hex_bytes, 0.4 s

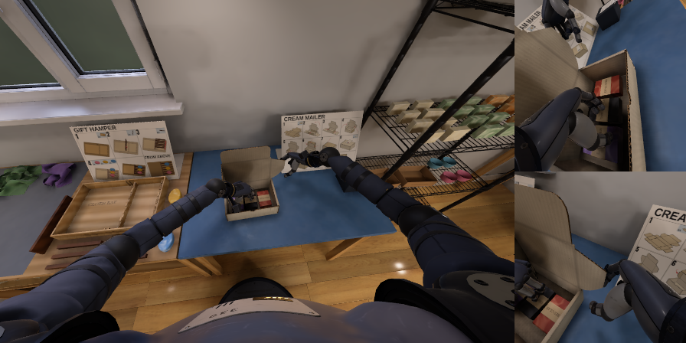R 122 619 489, -48 86 -16, -33 0 94, 36, tips 15 21 124, 23 72 125, 6 73 125, -10 40 66, -21 39 60. L -57 713 384, 0 100 0, -77 0 -63, 45, tips 16 -16 125, 24 -76 125, 6 -77 125, -10 -40 66, -21 -39 59. Base. Head -5 52. Camera 754, 0 79 62, 100 0 0

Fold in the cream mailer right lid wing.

7ED8108098008008009FF8008008008008008008008008008008008008008008008008008008008008008F37FB7E97F27F27F57FF80D8007FB800800800800800800800800800800800
